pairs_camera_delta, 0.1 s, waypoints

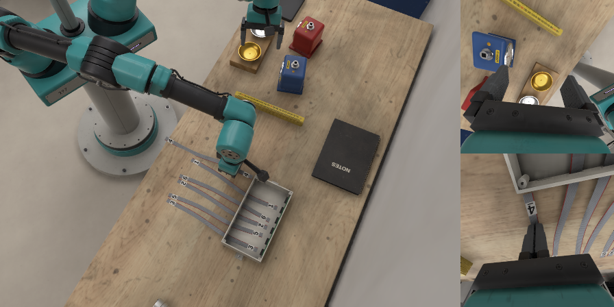R 9 40 1197, -1 38 93, -45 82 -34, 1. L 92 -334 1195, -4 66 75, -99 -11 4, 94. Camera 1144, 0 -39 -92

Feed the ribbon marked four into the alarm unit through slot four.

R: position x=-6 y=+15 z=+5 rotation rx=-0.1 ry=+0.1 rz=+0.0 grip=+2 | L: position x=+0 y=+0 z=+0 rotation rx=+0.2 ry=-0.1 rz=-0.4
